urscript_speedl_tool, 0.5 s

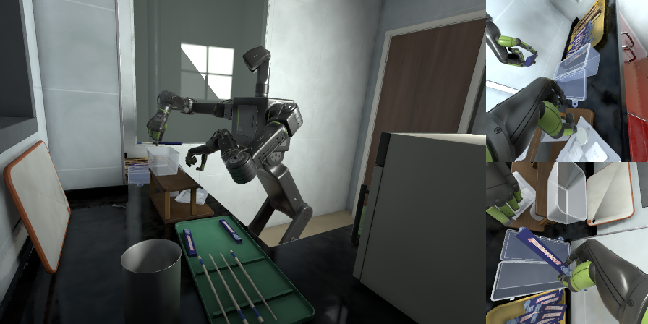R -403 204 1181, -19 94 28, -11 27 -96, 9, tips 15 30 124, 15 63 125, 7 45 62, -10 43 56, -22 41 51. L -219 312 1116, -30 94 -18, 88 20 -44, 18, tips 17 -24 106, 17 -69 108, 6 -43 75, -10 -40 66, -22 -39 59. Base. Camera 1214, 2 23 97, 100 -7 0

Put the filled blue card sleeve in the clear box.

speedl(in_tool([-0.014, -0.033, 0.177, -0.14, -0.32, -0.88]), a=5) # right
rq_move(255) # right
set_thumb([0.000, 0.000, 0.000]) # right
set_index([0.000, 0.000, 0.000]) # right
set_middle([0.000, 0.000, 0.000]) # right
set_ring([0.000, 0.000, 0.000]) # right
set_little([0.000, 0.000, 0.000]) # right
speedl(in_tool([-0.001, 0.001, 0.000, 0.00, 0.00, 0.00]), a=5) # left
rq_move(209) # left
set_thumb([0.000, 0.000, 0.000]) # left
set_index([0.000, 0.000, 0.000]) # left
set_middle([0.000, 0.000, 0.000]) # left
set_ring([0.000, 0.000, 0.000]) # left
set_little([0.000, 0.000, 0.000]) # left
set_base([0.000, 0.000, 0.000])
